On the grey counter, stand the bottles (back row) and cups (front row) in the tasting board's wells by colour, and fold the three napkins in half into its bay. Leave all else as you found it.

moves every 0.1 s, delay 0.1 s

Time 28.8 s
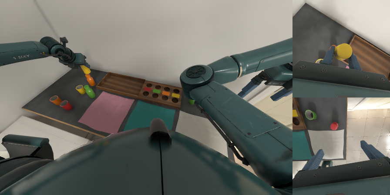C551 R608573306500600501599500490110e540551302 L408593381499582557600500502038e381528282 E506552

L547503495500506500500e510495513
L546503494500506500500
L546502494500507500500
L547503494500507500500
L547503495500506500500
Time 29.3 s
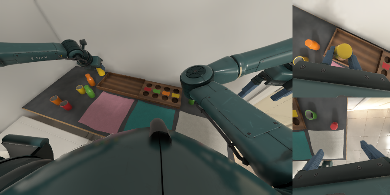C551 R608573306500600501599500490110e540551302 L432594378506582557599500490038e386526288 E506552

L546504495500506500500
L540503495500506500500
L533502496500505500500
L524501497500504500500
L518501498e509496507
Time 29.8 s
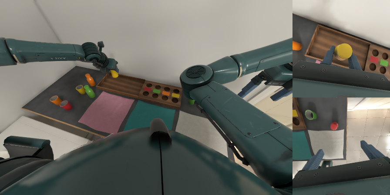C551 R608573306500600501599500490110e540551302 L453596375511582556598500480038e394526297 E506552

L510500499500501499500
hold
hold
hold
R501500500
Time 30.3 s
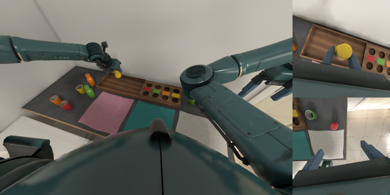C551 R608573306500600501599500490110e540550302 L457596375513582556598499479038e396525298 E506552

R503499499500500499500
R508497497499501496500
R514494495498501493500
R520491493496501490500
R526487491495501487500
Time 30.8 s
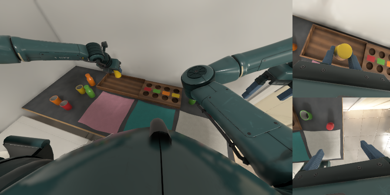C551 R612571304507600499599493489110e541551302 L456596375513582556598499479038e396525298 E506552

R531483488494502484500
R536478485493502482500
R539472482492503479500
R541464480490503476500
R542455478488503473500e516504501
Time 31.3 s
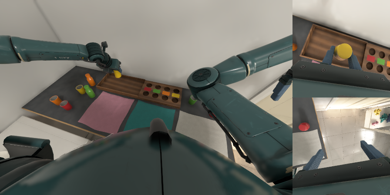C551 R629560297538591486591460487110e547553303 L456596375513582556598499479038e396525298 E506552

R541445476485503471500
R538436475483503469500
R532426475480504467500
R523415477478504465500
R512405481474504463500e524510496
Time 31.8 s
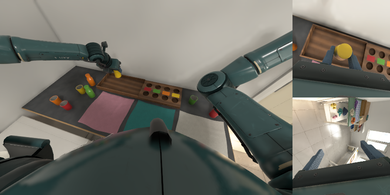C551 R648527285577550460556417502110e558557303 L456596375513582556598499479038e396525298 E506552

R498398488472505461500e524511495
R482394499468506460500e527513493
R465393512465508460500e530513492
R447398527462510459500e531512490
R429408544459511458500
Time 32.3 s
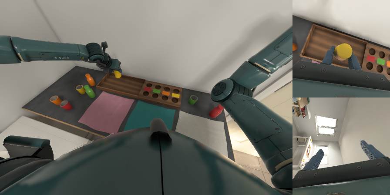C551 R640474284577465447495413550110e571562300 L456596375513582556598499479038e396525298 E506552

R415425564456512458500
R407449581454515459500
R410480594452520460500e535513480
R435515596451528464500e539518472
R482542580453538471500e547522460
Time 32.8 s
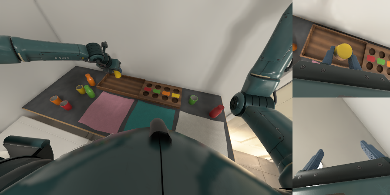C551 R596448322515401493480491598110e588568293 L457596375513582556598499479038e396525298 E506552

R530552547461546478500e552523448
R559548513470550480500 L501499499500500501500
R564539491475550478500
R557530482478547477500
R548522478480542477500
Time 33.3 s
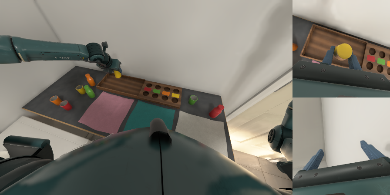C551 R615471336497414552564538566110e612578266 L456596375512582556598500479038e396525299 E506552

R539515476482538477500e530490444
R529508476483534476500e525484449
R519501478484531475500
R508495481485528473500
R497491485486526472500
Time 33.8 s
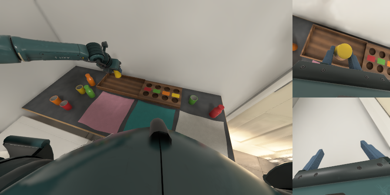C551 R631477325504434575600509502110e628571237 L456596375512582556598500479038e396525299 E506552

R487488492487524471500
R480490501485523470500
R478500515481523469500e511452484
R481514528477525469500e508445493
R490526536475528470500
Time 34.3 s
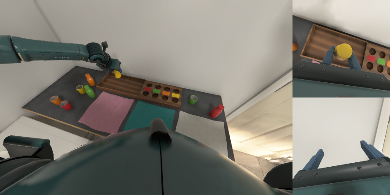C551 R624474326509456589581451467110e635550222 L456596375512582556598500479038e396525299 E506552

R498532535475530471500
R503531530477530472500
R502527523479528472500e496455518
R500521516482526472500e493460522
R497517512485524473500e491464524
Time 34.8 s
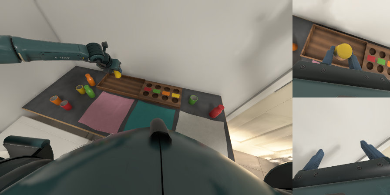C551 R623490341541481589523407470110e636524228 L457596375512582556598500479038e396525299 E506552

R493512508488522474500e489466526
R490509506490520476500e487470527
R488503503493518477500e486474526
R490497499497517480500
R492490495502516483500
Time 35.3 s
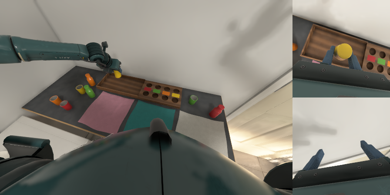C552 R619494344561472574470405489110e630507241 L457596375512582556598500479038e396525299 E506552

R495483491507515486500
R498477488510513488500e486482514
R499473486513511490500e487482509
R500471483515510491500e488484507
R499473482515509493500e490487505
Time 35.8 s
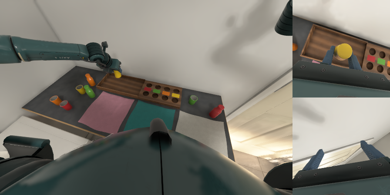C551 R617483339567447552446417485110e623497249 L456596375512582556598500479038e396525299 E506552

R499475483514507494500e491488503
R499479484512505494500e491489502
R499482486511504495500
R498486489508503496500
R499491493506502498500
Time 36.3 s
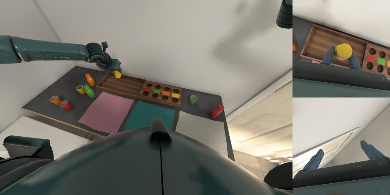C551 R617472331565430531435429474110e618491251 L456596375512582556598500479038e396525299 E506552

R499495496
hold
hold
hold
Re497496500
Re493491499
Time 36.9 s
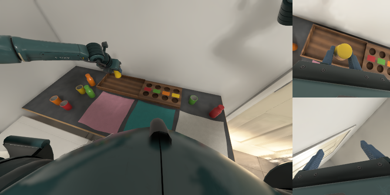C551 R617470329564428527434430472110e618491251 L456596375512582556598500479038e396525299 E506552

Re490488499
R500501500500500500460e490488499
R500504500500500501460e495495501 L503500500
R501508500500500504460e503504502 L507500499500501500500
R502514500500499507464e508512504 L511501499500502500500
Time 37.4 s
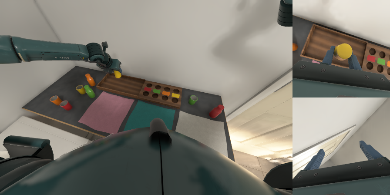C551 R617470329564428527434430472100e614486251 L457596375512582556598500479038e397525299 E506552

R503518499500498510500e508512504 L515501498500502500500
R503523498499498512500 L519501498500502500500
R502526499499498513500e501504506 L522501497500503500500
R502529501499497514500e484483503 L523502497500504500500
R502529500500497515500e477474501 L523502497500504500500
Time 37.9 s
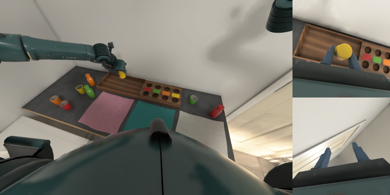C551 R618480329576442530449419472064e617491253 L465597374514582555597500475038e401525302 E506552

R501527497500498515500e483482501 L523502497500503499500
R502529498500498515500e494495502 L523501497500503499500
R503530499499498515500e501502503 L524501498500503500500
R503530500499498515500e505507503 L524501498500503500500
R502529499499498515500e508510502 L523502497500503500500
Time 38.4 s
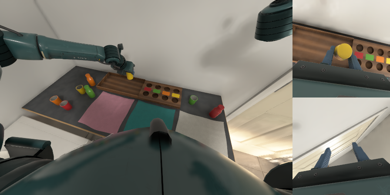C551 R619496328587464533473408470064e611484254 L477598373518582554595499469038e408525307 E506552

R502529499500497515500e510511501 L523502497500503500500
R501529499500497515500 L524501497501503500500
R502529499499498515500 L524502497501503500500
R501529499499498515500 L523502497500504500500
R501529499500497514500 L523501497500504500500
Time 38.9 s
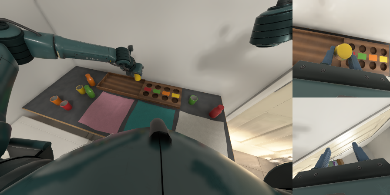C551 R619511327592489537500404470064e615490255 L490599371521582554593500464038e416526311 E506552

R500529498500497514500 L523501497500503500500
R501529498499498515500e508509496 L523502497500503500500
R500529499499498515500e504503495 L523502497500503500500
R499529499500497515500e502500493 L523502497500503500500
R498528498500497515500e503501493 L523501497500503500500
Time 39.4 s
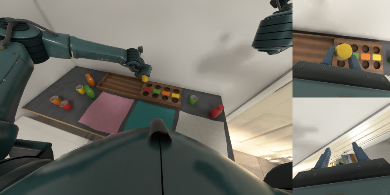C551 R619527326591514540526408472064e620495254 L502600370524582552591500458038e424527314 E506552

R498529497499497515500e507506493 L524501497500503500500
R498529498499498515500e510512494 L524501497500503499500
R497529498499498515500 L523502497500504499500
R496529497499497514500 L523502497500504500500
R496529496500497514500 L523501497500503500500
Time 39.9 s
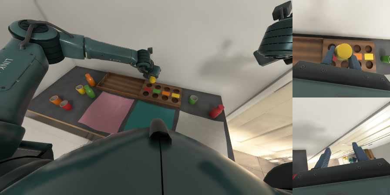C551 R618542325582538544551418474064e623499250 L514601368527582550588499453038e433528316 E506552

R496531496500498515500 L523501497500503500500
R495531496500498515500 L524502497500503500500
R494532496499497515500 L524502497501503500500
R493532495499497515500 L523502497501503500500
R493531495500498515500 L523502497500503500500
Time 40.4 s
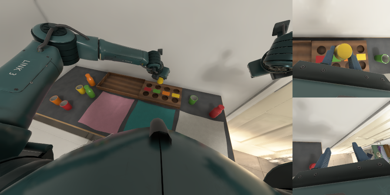C552 R615558323567558547572435477064e629508245 L526602367530582549586500448038e443530317 E506552

R492531495500498514500 L523503497500503500500
R491531494499497514500 L522505497500503500500
R491531494499497515500 L522507497500503500500
R491530494500497515500 L522508498500503499500
R491530494500498515500 L521508498
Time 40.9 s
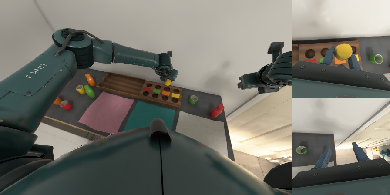C551 R610574320547574549588456480064e634518239 L538604365532582547583500444038e454534317 E506552

R490530493499498515500 L520509498500501500500
R490530493499497515500 L520511498500502500500
R490530493500497514500 L520512498
R491529494500498514500 L519512498500502500500
R491525495499498513500 L517510498
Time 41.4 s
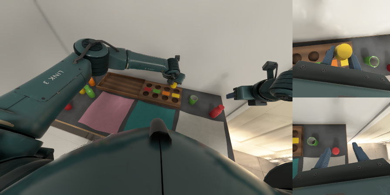C551 R605590316524583550597481484064e637530230 L549610364534582546581499441038e464539315 E506552

R493521495499498511500 L514508498
R494516496500498508500 L510506499501501500500
R496511497500499506500 L507504499
R498506499 L504502500
hold
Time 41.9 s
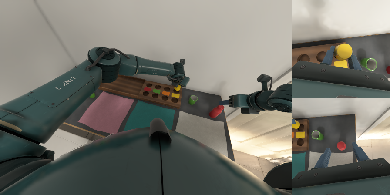C551 R601600314507586550599499487064e637538224 L556614364535582546579500439038e471543313 E506552

hold
hold
L499501499
L499503499
L498505498
L498506498
